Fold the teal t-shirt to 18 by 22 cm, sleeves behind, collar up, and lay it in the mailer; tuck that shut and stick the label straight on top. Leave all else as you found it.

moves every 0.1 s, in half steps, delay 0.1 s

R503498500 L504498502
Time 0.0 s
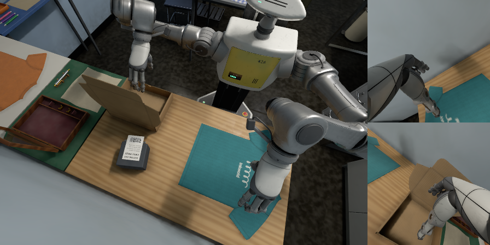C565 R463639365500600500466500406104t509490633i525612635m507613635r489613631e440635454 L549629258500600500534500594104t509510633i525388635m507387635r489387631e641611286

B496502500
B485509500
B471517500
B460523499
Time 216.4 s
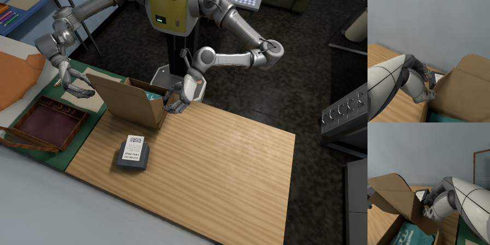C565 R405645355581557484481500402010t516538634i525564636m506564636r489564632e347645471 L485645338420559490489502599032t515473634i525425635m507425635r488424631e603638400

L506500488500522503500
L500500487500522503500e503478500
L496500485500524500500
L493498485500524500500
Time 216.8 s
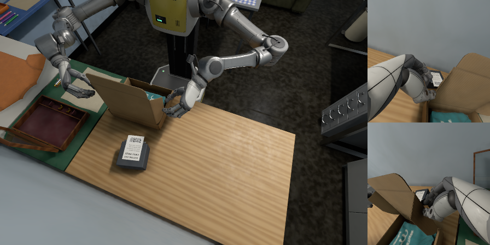C565 R405645355580557484481500402010t516538634i525564636m506564636r489564632e347645471 L485646335419558503504502600032t515473634i525425635m507425635r488424631e605635402

L492500483501524502500
L492498483501522502500
L492498486498522501500
L490498490497522500500
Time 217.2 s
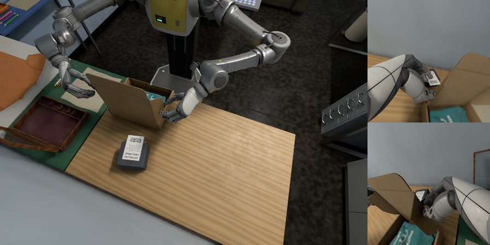C565 R405645355580557484481500402010t516538634i525564636m506564636r489564632e347645471 L483646332420557518522501597032t515473634i525425635m507425635r488424631e603628399

L486498496500516500500
L483496501500510500500
L484498505499506498500
L487498506499504498500
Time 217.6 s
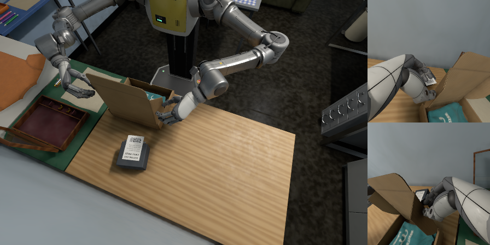C565 R405645355580557484481500402010t516538634i525564636m506564636r489564632e347645471 L480646331422557526533502594032t515473634i525425635m507425635r488424631e599626396

L488498507
L488498507
Rt500499501 L486498508t500501500
L485498510
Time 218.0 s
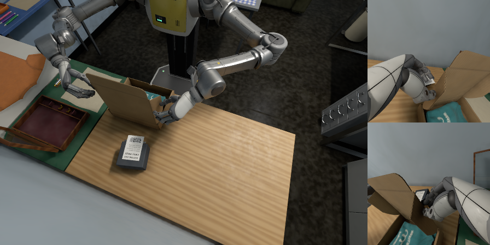C565 R405645355580557484481500402010t516538634i525564636m506564636r489564632e347645471 L478646332423558527534502594032t515473634i525425635m507425635r488424631e598626395

Rt500499500 L485498510503500500500
L483498508
L483496508
L483496508e488498492
